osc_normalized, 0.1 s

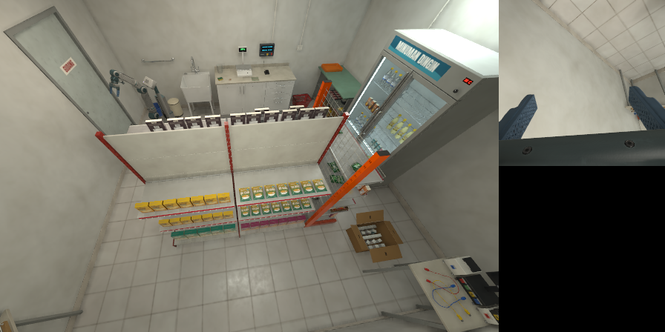R 347 18 667, 59 8 -81, -14 99 0, 110. Base. Camera 851 2347 1804, -47 -33 -82, -60 80 2

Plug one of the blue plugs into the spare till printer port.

[0.000, 0.000, 0.000, 0.000, 0.000, 0.000, -1.00, 0.196, 0.001, 0.027]
